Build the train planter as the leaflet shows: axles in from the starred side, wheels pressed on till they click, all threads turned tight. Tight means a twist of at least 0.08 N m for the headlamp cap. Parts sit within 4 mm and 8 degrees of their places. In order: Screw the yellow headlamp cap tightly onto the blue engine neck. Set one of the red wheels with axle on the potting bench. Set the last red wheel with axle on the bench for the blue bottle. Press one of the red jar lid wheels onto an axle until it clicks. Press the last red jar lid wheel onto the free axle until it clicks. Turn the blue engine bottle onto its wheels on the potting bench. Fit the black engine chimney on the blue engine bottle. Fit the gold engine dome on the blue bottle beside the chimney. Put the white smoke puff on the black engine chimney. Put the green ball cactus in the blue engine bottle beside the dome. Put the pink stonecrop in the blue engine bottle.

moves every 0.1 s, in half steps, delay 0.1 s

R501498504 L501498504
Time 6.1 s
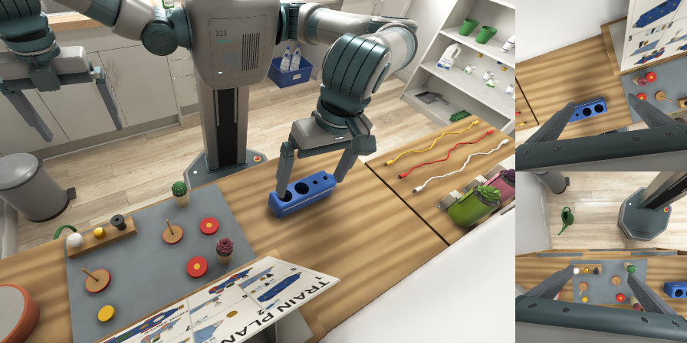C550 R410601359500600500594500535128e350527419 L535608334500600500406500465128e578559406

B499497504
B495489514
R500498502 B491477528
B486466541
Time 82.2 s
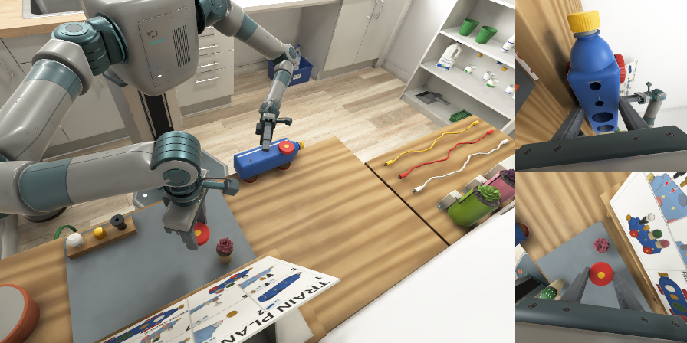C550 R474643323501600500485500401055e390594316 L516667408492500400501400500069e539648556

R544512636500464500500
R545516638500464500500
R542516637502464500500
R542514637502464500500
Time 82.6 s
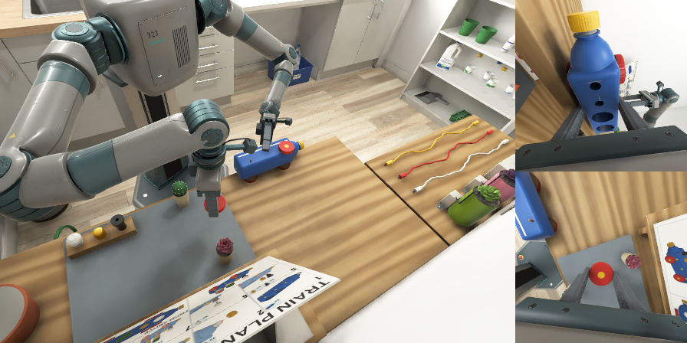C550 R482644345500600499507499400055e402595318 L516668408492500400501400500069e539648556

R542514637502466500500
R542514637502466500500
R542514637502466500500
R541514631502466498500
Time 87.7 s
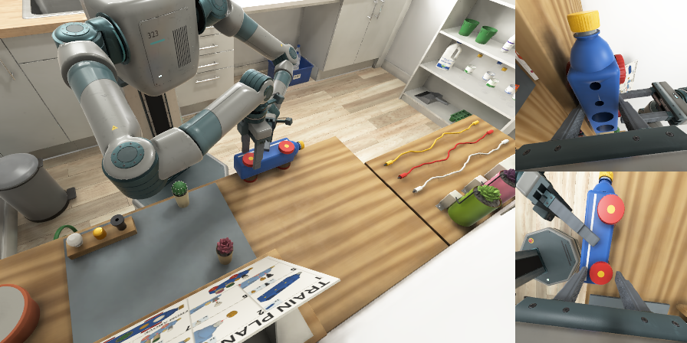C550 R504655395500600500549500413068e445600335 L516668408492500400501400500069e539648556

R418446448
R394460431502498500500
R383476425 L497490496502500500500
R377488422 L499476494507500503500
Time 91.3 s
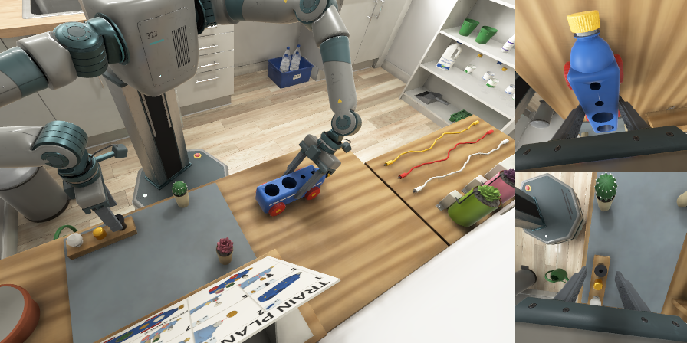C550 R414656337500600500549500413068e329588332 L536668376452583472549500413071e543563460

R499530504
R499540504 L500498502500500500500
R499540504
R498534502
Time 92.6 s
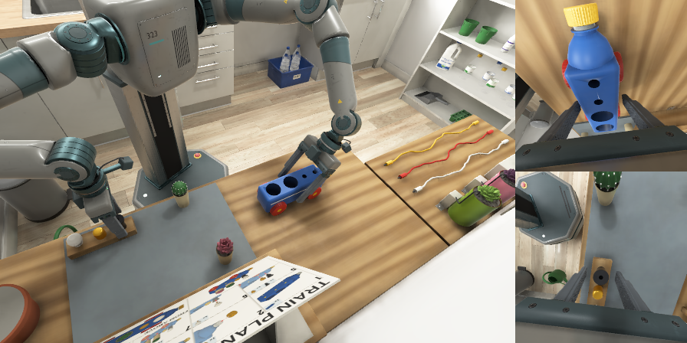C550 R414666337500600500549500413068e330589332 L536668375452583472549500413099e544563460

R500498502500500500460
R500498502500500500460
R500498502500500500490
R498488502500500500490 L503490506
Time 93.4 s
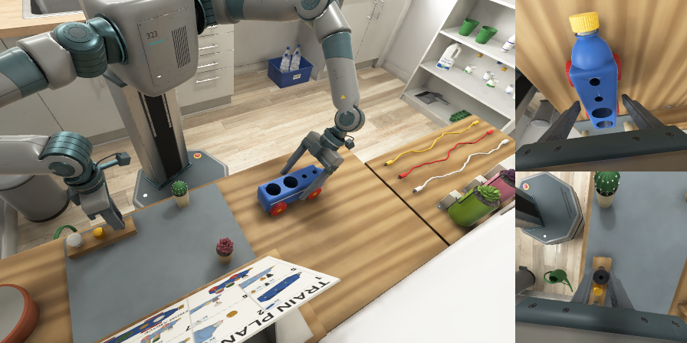C550 R414661337500600501549500413033e329588332 L539663377452583472549500413099e544561461

R537386516 L564412552
R561392524 L572416564
R587408533 L576426576
R607432540 L579434581
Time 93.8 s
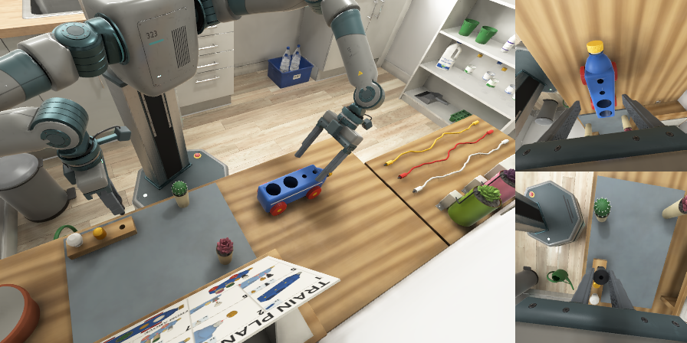C550 R421643339501600501549500413033e336588329 L550649386452583472550499413099e547554470

R622456545 L580440587
R628474546 L579444590
R630490548 L579446592
R630500548 L579448592
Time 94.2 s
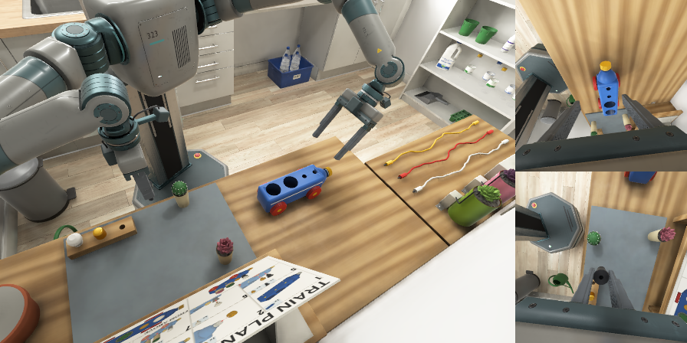C550 R442636346500600501549501413033e362592319 L564639400452583472550499413099e551550483

R631506550498500498500 L579448592
R631506550 L574452586
R631506550 L564458576
R630506548 L549468560
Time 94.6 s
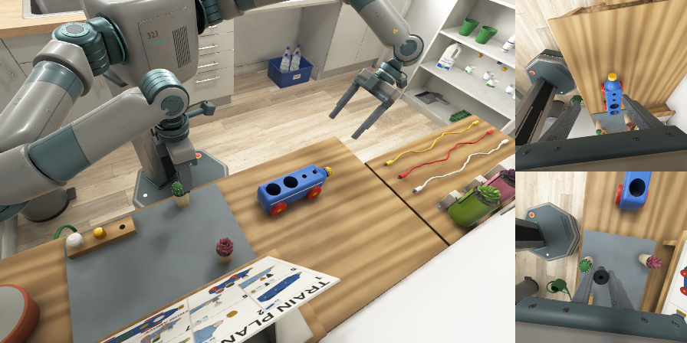C550 R464637354499600500549500413033e390595316 L577631415452583472550499413099e555549494

R628508548 L532478543
R628508546 L519484527
R628508546 L511490516
R630508546
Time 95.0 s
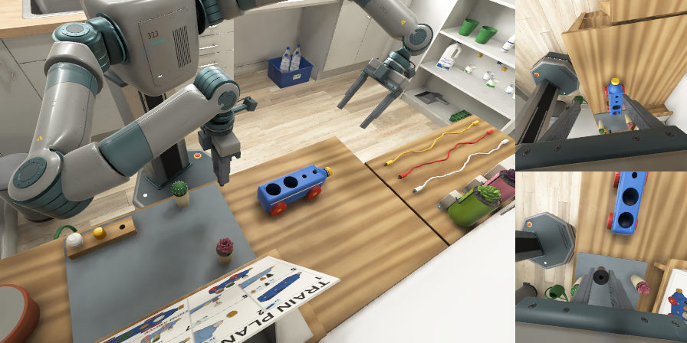C550 R486638362499600500549500413033e414597320 L583627422452583472550499413099e556550499

R630508546
R630508548
R630508546
R630508546
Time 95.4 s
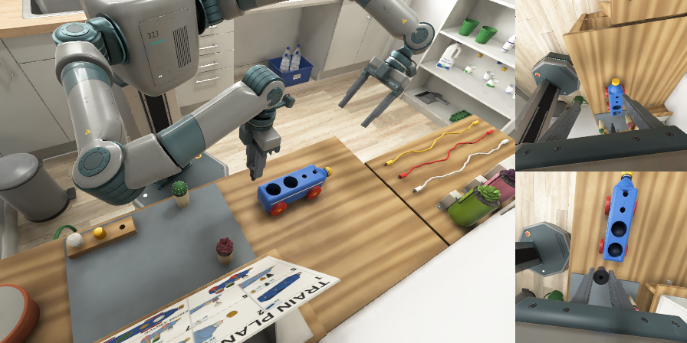C550 R509640370499600500549501413033e436597329 L584627422452583472549500413099e556550499

R630508544
R628510544
R628510544
R623512543
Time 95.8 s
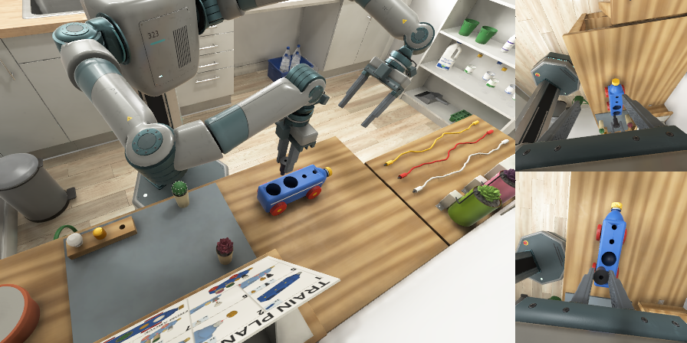C550 R531642378499600500549501413033e455596341 L584627422452583472549500413099e556550499

R610512537
R591512531
R562510519
R539510511
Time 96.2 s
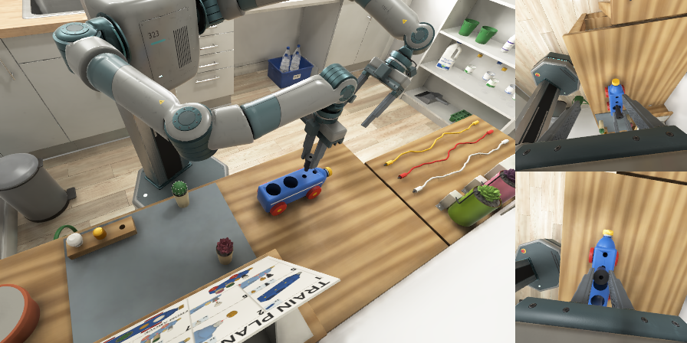C550 R550644385499600500549501413033e470593356 L584627422451583472549500413099e556550499

R519508505
hold
R502502500
R498500500500500500500
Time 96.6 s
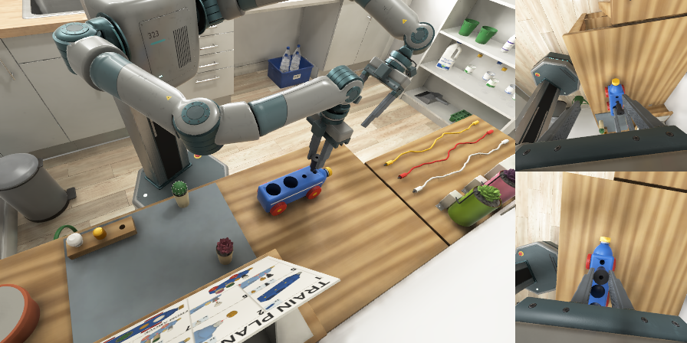C550 R554646386500600500549500413033e473593361 L584627422451583472549500413099e556550499

hold
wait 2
R498498500
R502500502
R505502503
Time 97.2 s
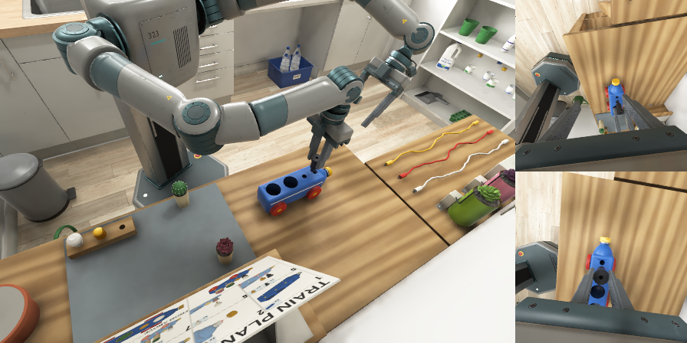C550 R554646386500600500549500413033e473593361 L584627422451583472549500413099e556550499

R507504505
R507504505
R507506505
R505506505
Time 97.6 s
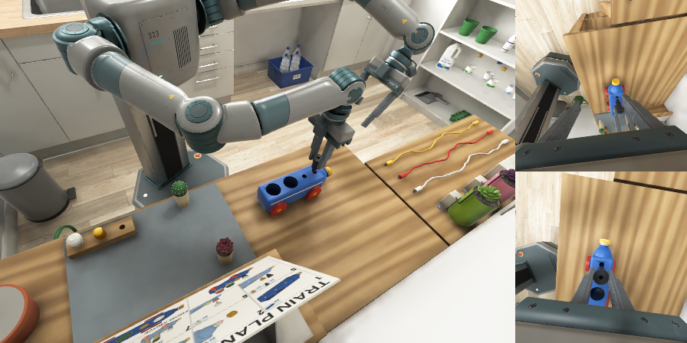C550 R555647387500600500549500413033e475593363 L584627422451583472549500413099e556550499

R503508504
R500510502
R498512500
R498512500
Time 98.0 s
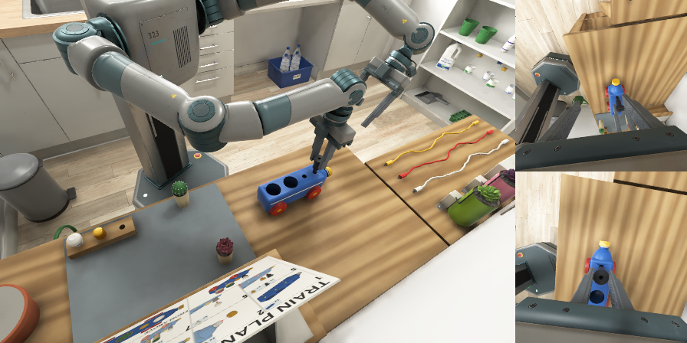C550 R557648387500600500549500413033e475594364 L584627422451583472549500413099e556550499

R496512499
R496510499
R496512499
R498512500
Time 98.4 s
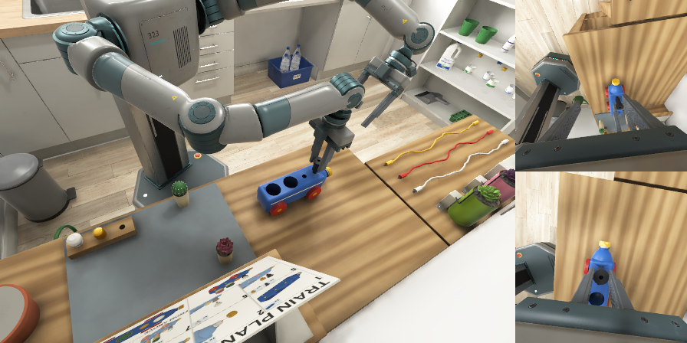C550 R557651387500600500549500413033e475595364 L584627422451583472549500413099e556550499

R498512500
R498510500
R496508501
R496506501
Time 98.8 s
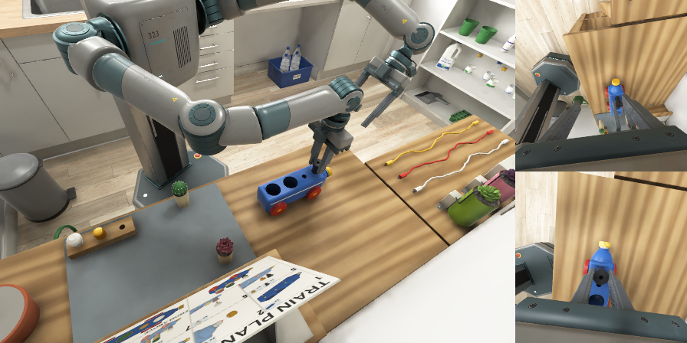C550 R557653387500600500549500413033e475596364 L584627422451583472549500413099e556550499

hold
hold
hold
R496498499500500500516
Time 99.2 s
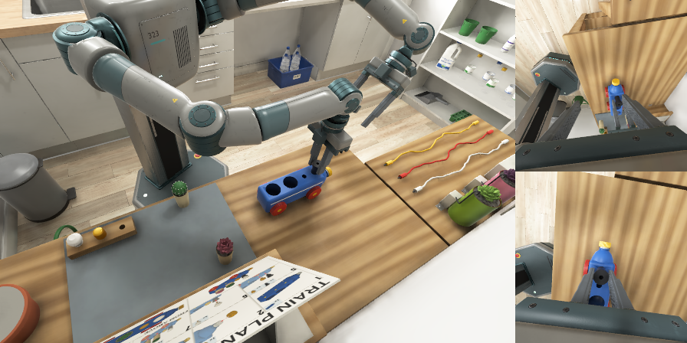C550 R557654387500600500549500413033e475597364 L584627422451583472549500413099e556550499

hold
hold
hold
R498488500
R498470500
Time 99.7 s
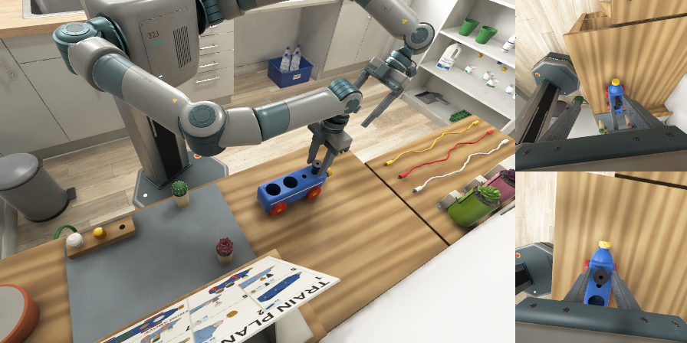C550 R557654387500600500549500413049e475597364 L584627422451583472549500413099e556550499

R492446499
R479426494
R454422484
R420432472
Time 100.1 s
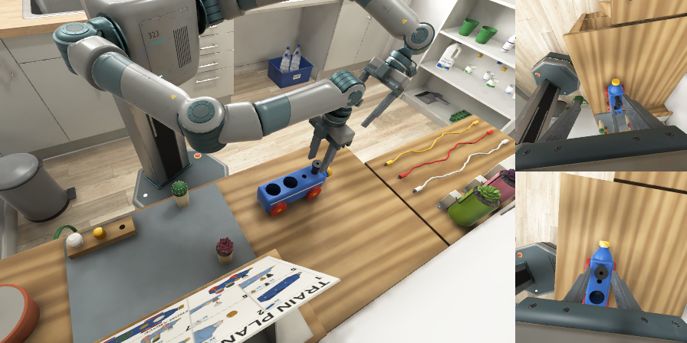C550 R556647387500600500549500413049e475593363 L584627422451583472549500413099e556550499

R391454460
R374474453
R367490450
R366502453
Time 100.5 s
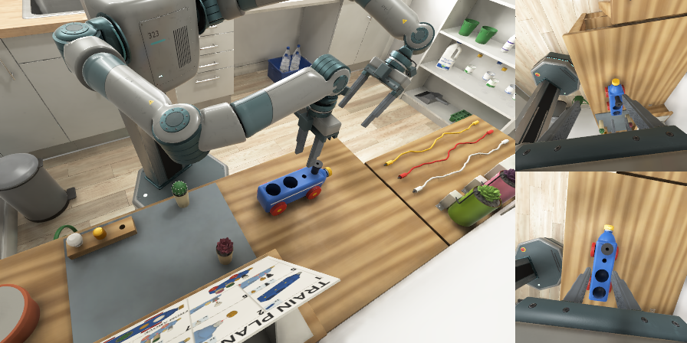C550 R541638381501600499549499413049e464591349 L584627422451583472549500413099e556550499

R366508453
R366512453
R366512453
R366514453
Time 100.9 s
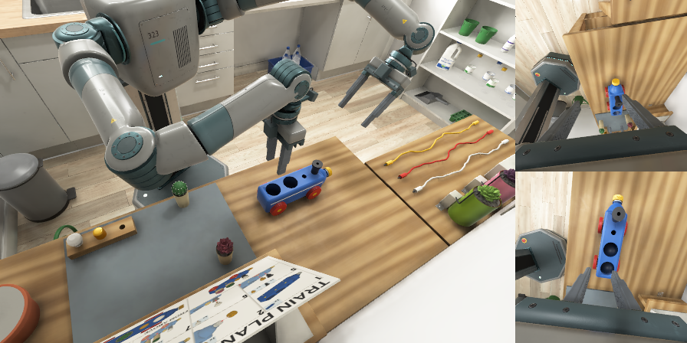C550 R519639373501600499549499413049e446594334 L584627422451583472549500413099e556550499

R368512454
R368512454
R368512454
R366512453
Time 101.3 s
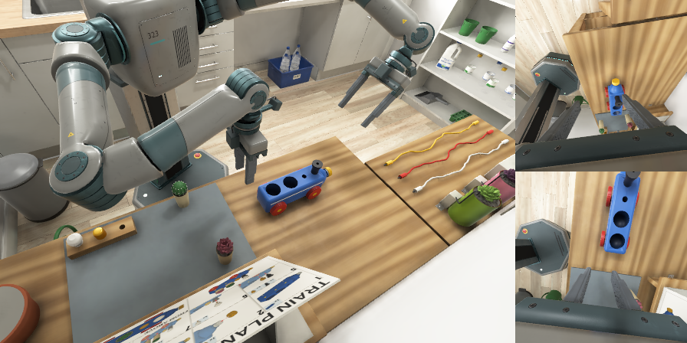C550 R497641365501600499549499413049e426597324 L584627422451583472549500413099e556550499

R368514452
R368514454
R368512454
R368512454 L498498502
